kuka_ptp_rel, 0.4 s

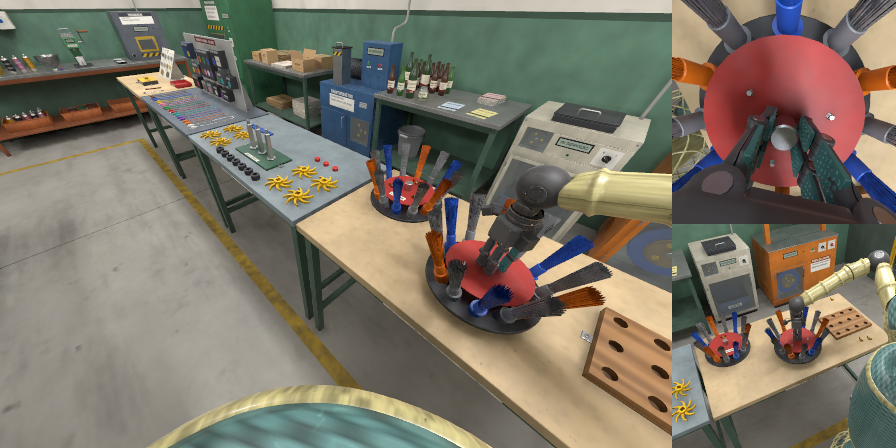R joints 127 52 48 119 105 71 27, 640 -253 128, 0 0 -100, 49 -87 0, 30. Torso joints 623. Base. Camera 131 23 628, 72 21 -67, 28 -96 0

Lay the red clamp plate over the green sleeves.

PTP_REL {A1 -0.51, A2 -0.21, A3 -0.24, A4 -0.07, A5 -0.43, A6 -0.56, A7 0.16}
GRIP(19.8)
